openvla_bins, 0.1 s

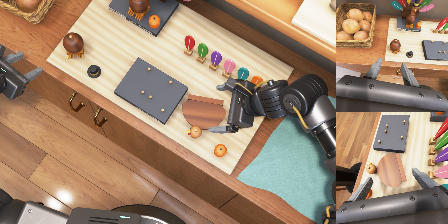R 134 -8 1259, -58 10 81, 20 -95 26, 108. L -356 -122 1196, 37 -39 85, 78 63 -5, 52. Camera 1278, 1 -28 -96

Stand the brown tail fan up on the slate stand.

130 130 129 128 128 127 251 122 132 124 131 129 134 105
